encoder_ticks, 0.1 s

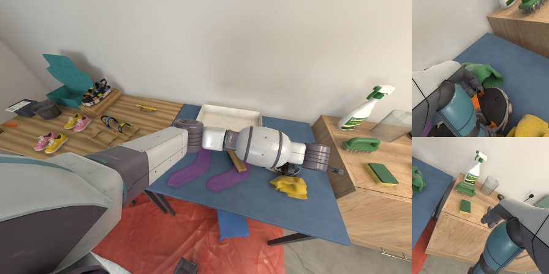R joints 24 143 -43 122 17 9 109, 491 -591 331, 0 0 -100, 100 0 0, 119, tips 21 -14 152, 30 130 154, 6 130 155. L joints 82 11 -81 94 21 -91 85, 704 -160 47, 2 2 -100, -99 -13 -2, 79, tips 21 -7 153, 34 -107 155, 9 -107 154. Torso joints 479. Base. Head 29 49. Camera 185 37 659, 58 32 -75, 48 -88 0
2322,3672,1559,3433,2241,2147,3287,119,21,-14,152,30,130,154,6,130,155,2976,2177,1121,3115,2289,1012,3012,79,21,-7,153,34,-107,155,9,-107,154,479,0,0,2048,2373,2602

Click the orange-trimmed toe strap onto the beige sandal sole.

2321,3672,1559,3434,2240,2146,3286,119,21,-14,152,30,130,154,6,130,155,2973,2177,1120,3113,2287,1015,3013,64,21,-13,153,34,-104,155,9,-104,154,479,0,0,2048,2375,2602
